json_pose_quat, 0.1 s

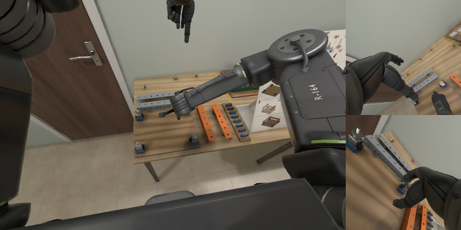R 493 -89 132, -1 -10 -99, 100 1 -1, 50, tips 12 8 104, 20 70 105, 5 70 105, -9 34 55, -18 34 49. L 559 -110 462, 0 0 -100, -100 0 0, 81, tips 13 11 103, 20 -89 104, 5 -90 105, -9 -33 55, -18 -33 50. Base. Head -9 54. Camera 127 -12 640, 57 -9 -82, -15 -99 0
{"right": {"position": [0.493, -0.089, 0.132], "rotation": [0.032, 0.702, 0.711, -0.040], "gripper": 0.050, "thumb": [0.012, 0.008, 0.104], "index": [0.020, 0.070, 0.105], "middle": [0.005, 0.070, 0.105], "ring": [-0.009, 0.034, 0.055], "little": [-0.018, 0.034, 0.049]}, "left": {"position": [0.559, -0.110, 0.462], "rotation": [0.000, 0.707, -0.707, -0.002], "gripper": 0.081, "thumb": [0.013, 0.011, 0.103], "index": [0.020, -0.089, 0.104], "middle": [0.005, -0.090, 0.105], "ring": [-0.009, -0.033, 0.055], "little": [-0.018, -0.033, 0.050]}, "base": [0.000, 0.000, 0.000], "head": [-0.150, 0.950]}

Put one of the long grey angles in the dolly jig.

{"right": {"position": [0.553, -0.053, 0.132], "rotation": [0.018, 0.702, 0.711, -0.018], "index": [0.020, 0.071, 0.105], "middle": [0.005, 0.071, 0.105], "ring": [-0.009, 0.034, 0.056], "little": [-0.018, 0.033, 0.050]}, "left": {"rotation": [0.000, 0.707, -0.707, -0.001], "thumb": [0.013, 0.010, 0.103], "little": [-0.017, -0.033, 0.050]}}
